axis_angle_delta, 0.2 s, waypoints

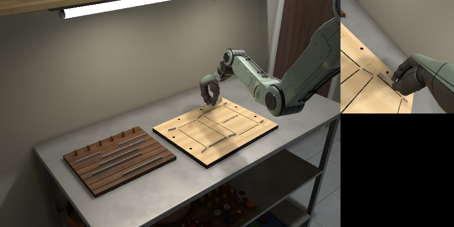R 726 -157 60, -4 -13 -99, 99 16 -6, 0, tips 20 46 149, 31 64 149, 8 63 150, -14 51 67. Camera -299 771 798, 71 -49 -50, -57 -82 -1

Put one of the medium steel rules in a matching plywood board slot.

position: -0.1 -0.1 -0.5; rotation: 0.02 0.87 0.48 2.1; thumb: 0.0 0.8 -0.2; index: -0.1 -0.3 -0.1; middle: 0.0 -0.5 -0.3; ring: 0.0 0.0 0.0
